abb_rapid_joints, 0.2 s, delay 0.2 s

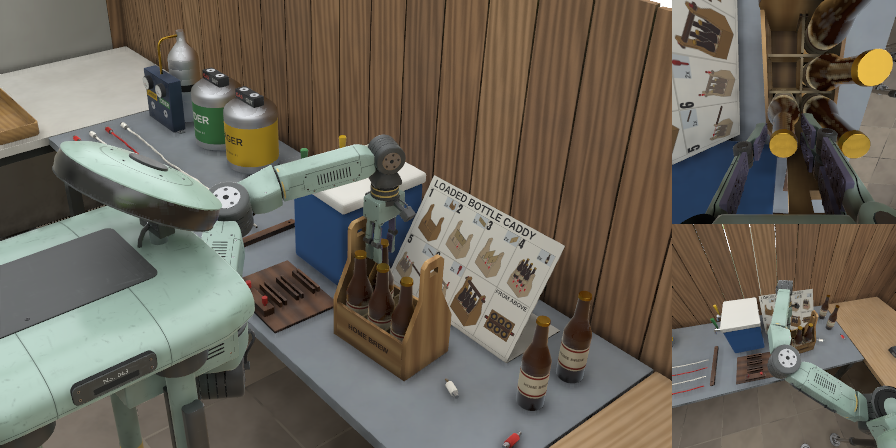R joints -58 109 86 77 72 98 64, 779 170 217, 0 1 -100, -100 -8 0, 42. Torso joints 619. Base. Camera -289 -997 1261, 53 66 -53, 78 -62 0
MoveAbsJ [-57.7,109.5,85.6,77.1,72.2,98.4,64.0], vmax, fine, tool0;
g_MoveTo 42.2;
Set_torso [619.4];
Set_base [0.0,0.0,0.0];

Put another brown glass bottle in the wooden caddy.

MoveAbsJ [-56.5,112.4,83.7,73.4,70.3,102.0,65.2], vmax, fine, tool0;
g_MoveTo 52.2;
Set_base [-0.1,0.0,0.0];
